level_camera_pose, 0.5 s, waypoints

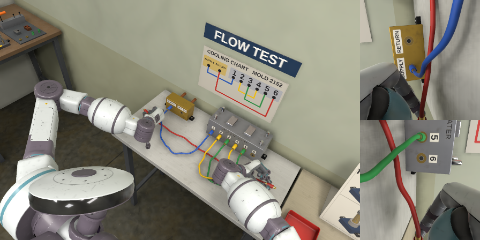R 451 1015 577, 77 52 -36, 45 -6 89, 1, tips 21 42 153, 24 73 156, 9 54 82. L -97 1032 982, -47 48 74, -82 7 -57, 1, tips 20 -42 154, 24 -73 156, 9 -54 81. Base. Camera 1080, 5 74 67, 100 -7 0
R613754394577552464545494589001t500500500i500500500m500500500 L476758495453548574418507443001t500500500i500500500m500500500 B500500500

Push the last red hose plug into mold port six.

R605748389578562494514493599000t502521494i503480493m500502496 L471751486476554580405505468000t503480494i503521493m500498497
